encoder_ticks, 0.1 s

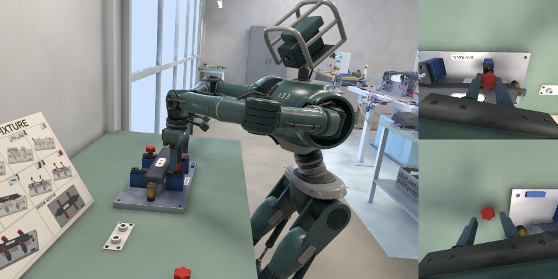R joints 92 50 -96 114 -91 86 -115, 416 -197 58, 0 0 -100, 4 100 0, 49. L joints 99 31 -97 91 98 -88 -148, 492 122 106, 0 0 -100, 46 89 0, 29. Torso joints 358. Base. Camera 622 1113 482, -22 -94 -28, -98 21 7
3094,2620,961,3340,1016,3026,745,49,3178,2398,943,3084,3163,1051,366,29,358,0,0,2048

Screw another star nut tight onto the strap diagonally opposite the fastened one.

3094,2619,961,3340,1016,3026,745,49,3178,2398,943,3086,3163,1051,370,43,358,0,0,2048
